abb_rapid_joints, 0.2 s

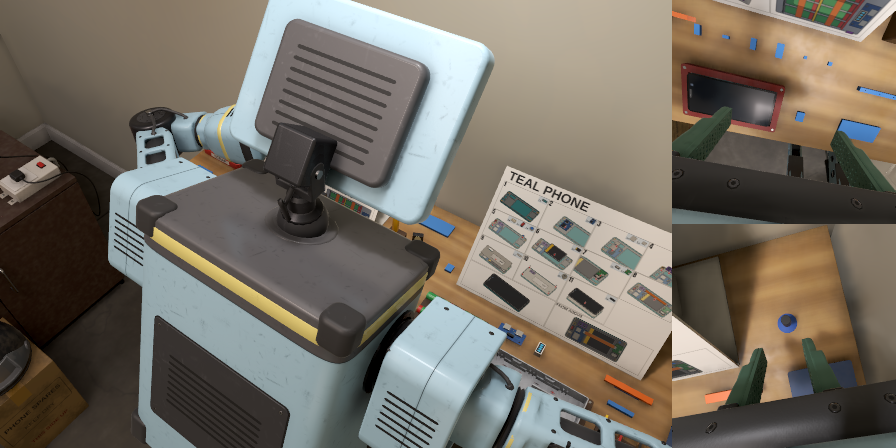R joints 90 85 -87 84 89 -46 0, 491 -615 88, 44 -1 -90, -1 -100 1, 40. L joints 88 58 -69 134 82 -99 73, 354 239 156, 0 0 -100, 0 -100 0, 110. Torso joints 452. Base. Camera -297 -339 1075, 54 40 -75, 58 -81 -1
T_ROB_R: MoveAbsJ [90.3,84.6,-86.7,84.2,88.9,-46.3,0.3], vmax, fine, tool0;
T_ROB_R: g_MoveTo 40.3;
T_ROB_L: MoveAbsJ [87.8,58.5,-68.8,133.8,82.2,-98.8,72.7], vmax, fine, tool0;
T_ROB_L: g_MoveTo 110.0;
Set_torso [451.5];
Set_base [0.0,0.0,0.0];

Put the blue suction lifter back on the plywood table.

T_ROB_R: MoveAbsJ [90.1,93.0,-85.5,95.3,87.2,-47.5,3.3], vmax, fine, tool0;
Set_base [-0.1,0.1,0.0];
